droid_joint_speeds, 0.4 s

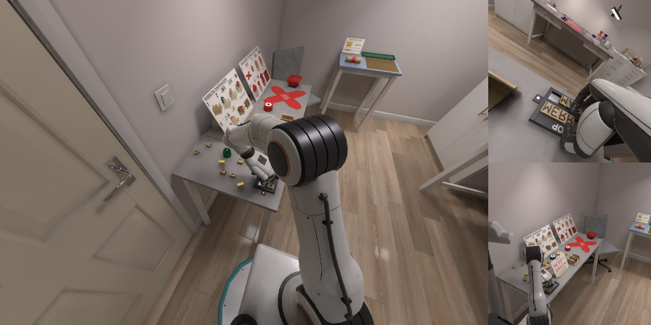R joints -43 32 99 -54 91 125, 496 242 23, 7 0 -100, -8 -100 0, 11, tips 23 44 155, 25 89 157, 9 64 89, -15 61 79, -31 59 72. Torso joints 460. Base. Camera 13 183 721, 60 21 -77, 33 -95 0

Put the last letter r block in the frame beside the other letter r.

[-0.01, -0.06, 0.02, -0.04, 0.03, -0.07, 0.87, 0.000, -0.009, 0.000, -0.002, 0.012, 0.000, 0.000, -0.003, 0.013, 0.001, -0.006, 0.008, 0.000, -0.004, 0.006, 0.000, 0.000, 0.000, 0.000]
